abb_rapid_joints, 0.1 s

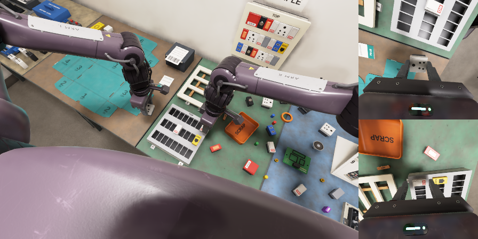R joints 78 12 -103 85 -73 -11 88, 438 2 89, 0 -1 -100, -97 26 0, 56. L joints 97 52 -125 107 -61 -4 -127, 427 261 108, 0 -1 -100, -100 0 0, 44. Torso joints 844. Base. Camera 118 30 715, 44 13 -89, 30 -95 1
T_ROB_R: MoveAbsJ [78.1,11.8,-103.5,84.8,-73.0,-10.5,87.9], vmax, fine, tool0;
T_ROB_R: g_MoveTo 55.6;
T_ROB_L: MoveAbsJ [96.7,51.7,-124.6,106.9,-60.5,-4.2,-127.1], vmax, fine, tool0;
T_ROB_L: g_MoveTo 43.7;
Set_torso [844.0];
Set_base [0.0,0.0,0.0];

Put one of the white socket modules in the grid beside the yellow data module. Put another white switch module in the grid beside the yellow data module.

T_ROB_R: MoveAbsJ [78.1,13.3,-103.5,86.1,-72.6,-10.7,87.6], vmax, fine, tool0;
T_ROB_L: MoveAbsJ [96.7,50.7,-124.2,107.3,-61.1,-4.5,-125.8], vmax, fine, tool0;
T_ROB_L: g_MoveTo 33.8;
Set_base [-5.7,-29.6,-4.3];
